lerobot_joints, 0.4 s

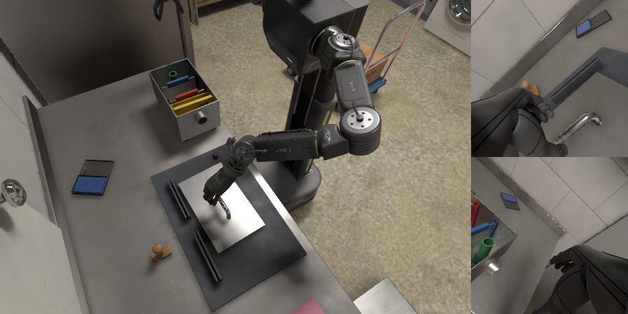R joints 26 121 -22 129 97 -46 33, 402 -374 291, 0 0 -100, 100 0 0, 81, tips 13 -10 103, 18 89 104, 3 90 105, -11 90 102, -24 88 86. L joints 96 64 -114 103 55 -46 60, 562 317 95, 0 0 -100, -100 -5 0, 41, tips 13 -12 104, 18 -64 105, 3 -66 105, -11 -68 103, -23 -69 93. Torso joints 807. Base. Camera 727 730 934, -28 -49 -82, -87 49 0
{"right_j1.pos": 26.1, "right_j2.pos": 121.1, "right_j3.pos": -21.7, "right_j4.pos": 129.3, "right_j5.pos": 96.9, "right_j6.pos": -45.8, "right_j7.pos": 33.4, "right_grip.pos": 100, "right_thumb_x.pos": 12.5, "right_thumb_y.pos": -10.4, "right_thumb_z.pos": 103.3, "right_index_x.pos": 17.8, "right_index_y.pos": 89.0, "right_index_z.pos": 104.3, "right_middle_x.pos": 3.3, "right_middle_y.pos": 89.6, "right_middle_z.pos": 105.3, "right_ring_x.pos": -10.5, "right_ring_y.pos": 89.9, "right_ring_z.pos": 102.2, "right_little_x.pos": -23.6, "right_little_y.pos": 87.9, "right_little_z.pos": 85.8, "left_j1.pos": 95.6, "left_j2.pos": 63.8, "left_j3.pos": -114.4, "left_j4.pos": 102.7, "left_j5.pos": 54.7, "left_j6.pos": -46.2, "left_j7.pos": 59.5, "left_grip.pos": 51, "left_thumb_x.pos": 12.7, "left_thumb_y.pos": -11.8, "left_thumb_z.pos": 104.4, "left_index_x.pos": 17.6, "left_index_y.pos": -64.5, "left_index_z.pos": 105.0, "left_middle_x.pos": 3.4, "left_middle_y.pos": -66.0, "left_middle_z.pos": 105.4, "left_ring_x.pos": -10.6, "left_ring_y.pos": -67.9, "left_ring_z.pos": 102.6, "left_little_x.pos": -22.5, "left_little_y.pos": -69.1, "left_little_z.pos": 92.9, "t1.pos": 806.6, "forward.pos": 0.0, "left.pos": 0.0, "turn_left.pos": 0.0}

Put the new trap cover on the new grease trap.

{"right_j1.pos": 26.1, "right_j2.pos": 121.1, "right_j3.pos": -21.8, "right_j4.pos": 129.4, "right_j5.pos": 96.7, "right_j6.pos": -45.7, "right_j7.pos": 33.5, "right_grip.pos": 100, "right_thumb_x.pos": 12.5, "right_thumb_y.pos": -10.3, "right_thumb_z.pos": 103.3, "right_index_x.pos": 17.8, "right_index_y.pos": 89.0, "right_index_z.pos": 104.3, "right_middle_x.pos": 3.3, "right_middle_y.pos": 89.6, "right_middle_z.pos": 105.3, "right_ring_x.pos": -10.6, "right_ring_y.pos": 89.9, "right_ring_z.pos": 102.2, "right_little_x.pos": -23.6, "right_little_y.pos": 87.8, "right_little_z.pos": 85.8, "left_j1.pos": 91.9, "left_j2.pos": 61.8, "left_j3.pos": -116.7, "left_j4.pos": 100.0, "left_j5.pos": 49.4, "left_j6.pos": -41.8, "left_j7.pos": 64.4, "left_grip.pos": 34, "left_thumb_x.pos": 12.8, "left_thumb_y.pos": -18.2, "left_thumb_z.pos": 104.5, "left_index_x.pos": 17.6, "left_index_y.pos": -57.4, "left_index_z.pos": 105.0, "left_middle_x.pos": 3.4, "left_middle_y.pos": -57.9, "left_middle_z.pos": 105.4, "left_ring_x.pos": -10.6, "left_ring_y.pos": -58.9, "left_ring_z.pos": 101.6, "left_little_x.pos": -23.3, "left_little_y.pos": -75.0, "left_little_z.pos": 91.3, "t1.pos": 807.5, "forward.pos": 0.0, "left.pos": 0.2, "turn_left.pos": 0.0}
